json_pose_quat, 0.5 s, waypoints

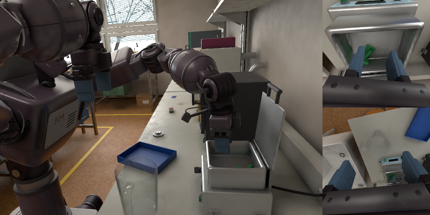R 431 -159 1216, 0 0 -100, 0 100 0, 94. L 760 -72 1026, 8 6 -99, 22 97 8, 44. Camera 689 -676 1336, -17 94 -30, 99 15 -7
{"right": {"position": [0.431, -0.159, 1.216], "rotation": [0.000, 0.000, -1.000, 0.000], "gripper": 0.094}, "left": {"position": [0.760, -0.072, 1.026], "rotation": [0.039, 0.112, 0.992, 0.035], "gripper": 0.044}}

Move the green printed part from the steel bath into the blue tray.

{"left": {"position": [0.789, -0.077, 1.015], "rotation": [0.085, 0.342, 0.935, -0.032], "gripper": 0.030}}
